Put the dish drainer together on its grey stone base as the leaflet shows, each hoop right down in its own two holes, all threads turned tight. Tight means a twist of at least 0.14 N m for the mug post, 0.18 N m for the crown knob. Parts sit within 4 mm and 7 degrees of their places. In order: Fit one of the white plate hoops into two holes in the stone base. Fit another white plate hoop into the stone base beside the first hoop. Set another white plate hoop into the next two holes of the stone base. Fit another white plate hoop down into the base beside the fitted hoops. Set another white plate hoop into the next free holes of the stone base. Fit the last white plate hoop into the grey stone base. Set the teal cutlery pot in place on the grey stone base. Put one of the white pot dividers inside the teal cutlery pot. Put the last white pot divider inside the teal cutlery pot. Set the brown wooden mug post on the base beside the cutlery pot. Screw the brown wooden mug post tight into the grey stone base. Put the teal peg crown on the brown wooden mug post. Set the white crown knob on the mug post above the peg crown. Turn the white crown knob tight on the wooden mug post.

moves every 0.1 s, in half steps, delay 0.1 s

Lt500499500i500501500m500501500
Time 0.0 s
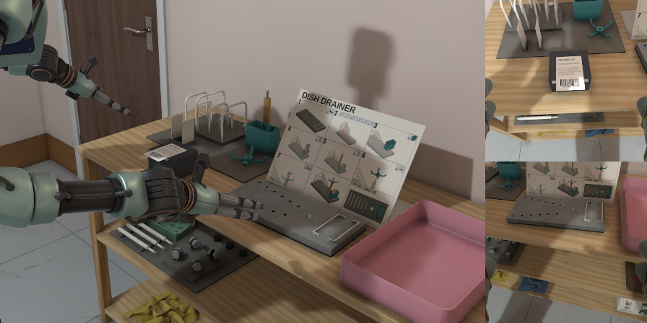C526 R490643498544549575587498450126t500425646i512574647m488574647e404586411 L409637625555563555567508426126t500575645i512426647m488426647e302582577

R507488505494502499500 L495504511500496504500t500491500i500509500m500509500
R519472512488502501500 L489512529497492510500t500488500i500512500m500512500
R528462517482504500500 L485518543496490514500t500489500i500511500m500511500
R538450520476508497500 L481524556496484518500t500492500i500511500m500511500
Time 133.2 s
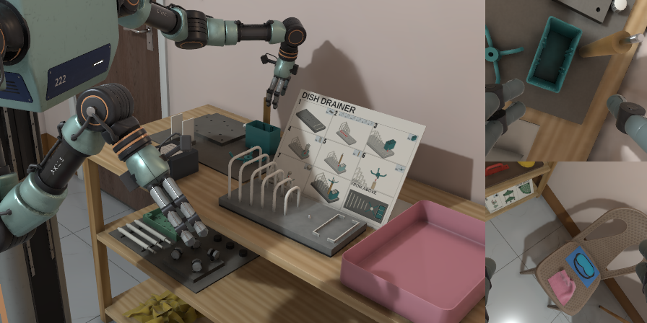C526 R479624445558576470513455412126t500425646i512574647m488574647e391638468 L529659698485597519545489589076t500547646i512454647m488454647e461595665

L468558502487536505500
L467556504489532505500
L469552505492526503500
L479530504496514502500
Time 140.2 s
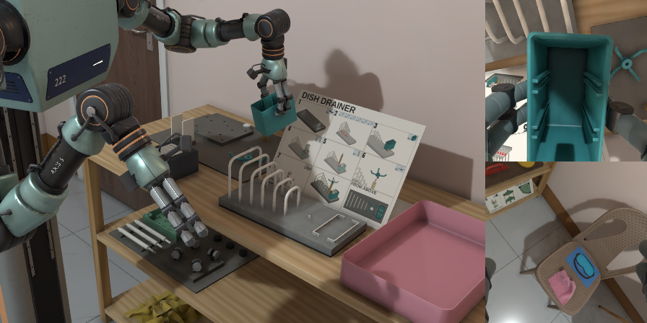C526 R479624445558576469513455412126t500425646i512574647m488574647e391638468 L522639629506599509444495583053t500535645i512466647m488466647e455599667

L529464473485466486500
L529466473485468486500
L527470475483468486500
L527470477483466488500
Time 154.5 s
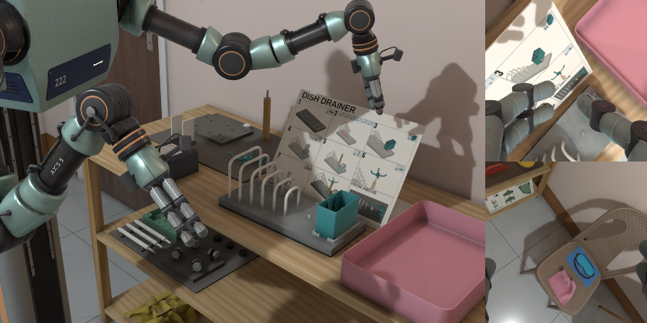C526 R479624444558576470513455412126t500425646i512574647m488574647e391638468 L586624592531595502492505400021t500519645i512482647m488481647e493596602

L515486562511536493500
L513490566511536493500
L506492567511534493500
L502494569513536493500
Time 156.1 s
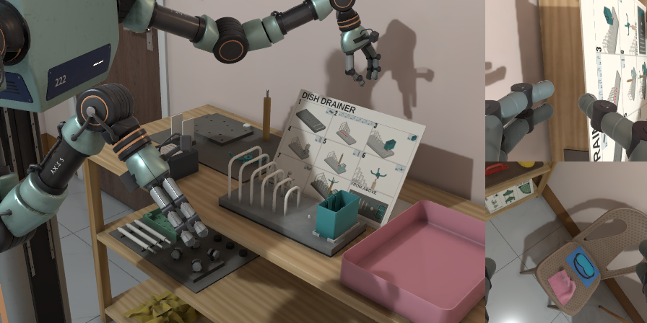C526 R479624445558576470513455412126t500425646i512574647m488574647e391638468 L585619634538592497425529441022t500520645i512481647m488481647e489594632

hold
L496498500
hold
hold
hold
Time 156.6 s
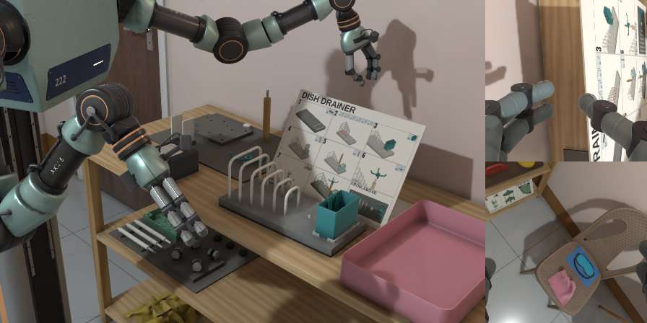C526 R479624445558576470513455412126t500425646i512574647m488574647e391638468 L585620634538592497425529441022t500520645i512481647m488481647e489594632

B501499504
B503493516
B507484533
B511477548
B515472559
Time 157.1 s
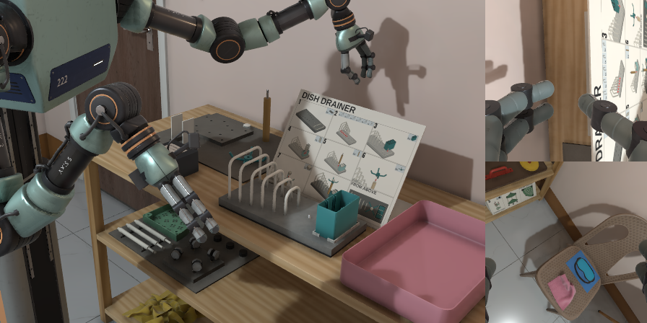C526 R485624447559575472517454413126t500425646i512574647m488574647e395638465 L581620641538592499428529437022t500520645i512481647m488481647e485594633

B517469566
B517468568
B515471562
B512476553
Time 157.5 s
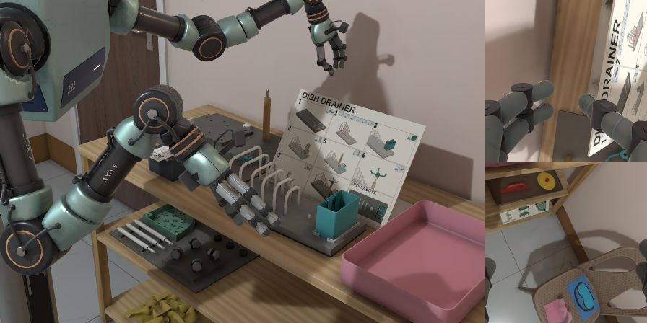C526 R506625452563576484533455417126t500425646i512574647m488574647e415638455 L565619661538592507441529425022t500520645i512481647m488481647e471594637

B509482539
B505489524
hold
L496498500
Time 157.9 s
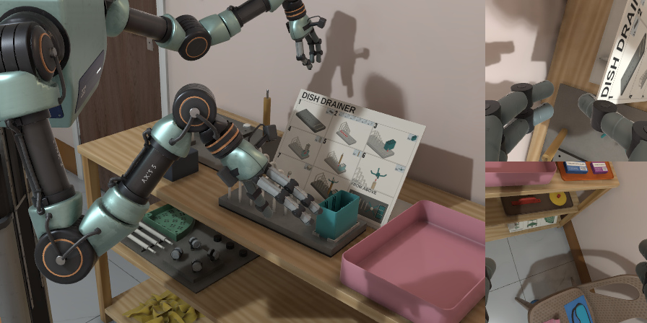C526 R519624459565576492543455422126t500425646i512574647m488574647e428638450 L551619673537592511451529418022t500520645i512481647m488481647e461594638

hold
hold
hold
hold
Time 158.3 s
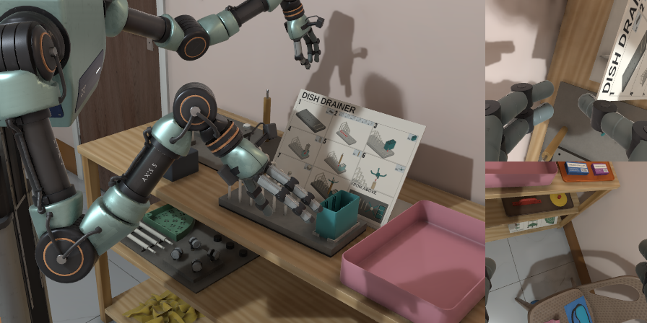C526 R518624460565576492543455422126t500425646i512574647m488574647e428638450 L551620674537592511451529418022t500520645i512481647m488481647e461594638

hold
hold
hold
L494490513508512501500
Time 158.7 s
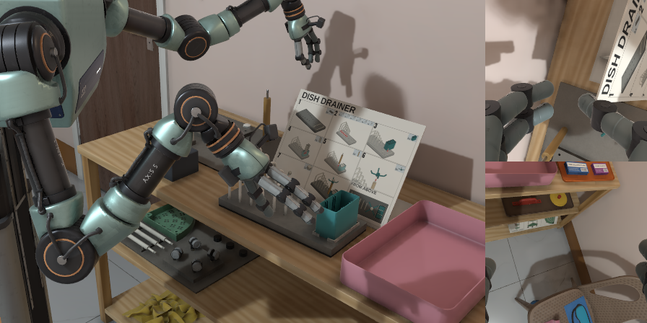C526 R518624459565576492543455422126t500425646i512574647m488574647e428638450 L551619674537592511451529418022t500520645i512481647m488481647e461594638

L493484529514526502500
L485482541516534504500
L477488544515534506500
L462496548515534510500
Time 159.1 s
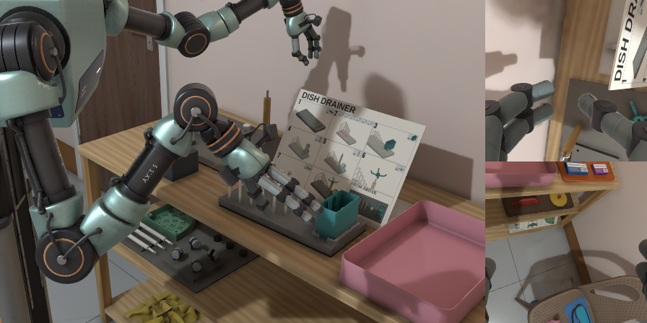C526 R518624459565576492543455422126t500425646i512574647m488574647e428638450 L550617679537592512438534429022t500520645i512481647m488481647e461592640

L450502551513536512500
L438508551509536513500
L430516550507534513500
L420520547504534515500
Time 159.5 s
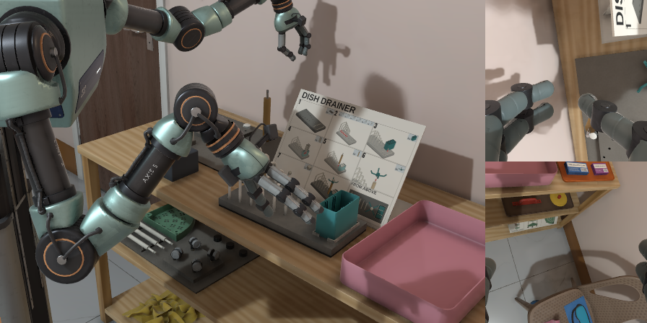C526 R518624459565576492543455422126t500425646i512574647m488574647e428638450 L541618690533594512420534451022t500520645i512481647m488481647e456590645

L417522543502534516500
L411522540500536516500
L412524532498536516500
L408524528496536518500
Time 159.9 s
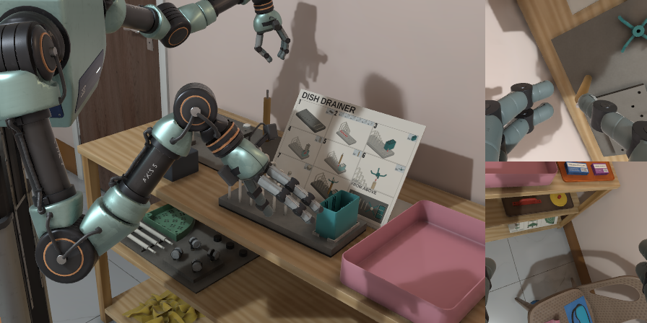C526 R518624459565576492543455422126t500425646i512574647m488574647e428638450 L523624700524597506407525474022t500520645i512481647m488481647e446589653

L411526522494534517500
L414526516494534515500
L418526513494536513500
L420528509492536513500
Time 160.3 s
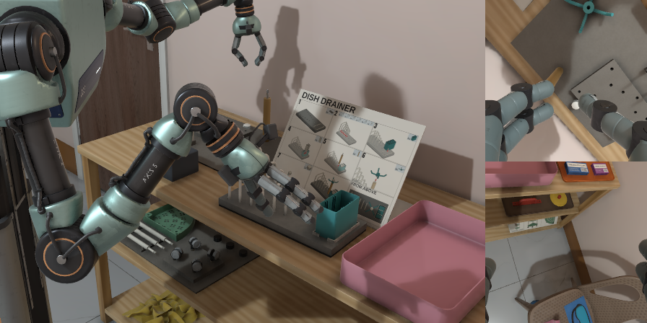C526 R518624459565576492543455422126t500425646i512574647m488574647e428638450 L505630705513599498401513499022t500520645i512481647m488481647e435588659

L423532505492534513500
L425536504490534513500
L427540502490536513500
L428548500491536511500
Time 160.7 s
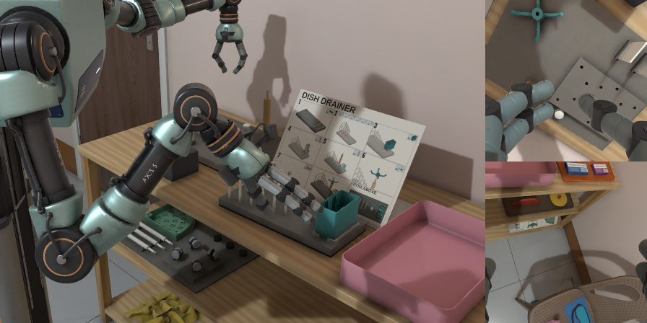C526 R518624459565576492543455422126t500425646i512574647m488574647e428638450 L488637707502599490403504525022t500520645i512481647m488481647e426586662

L428554498489536511500
L426562498489534511500
L424570497489534509500
L422576497489532509500
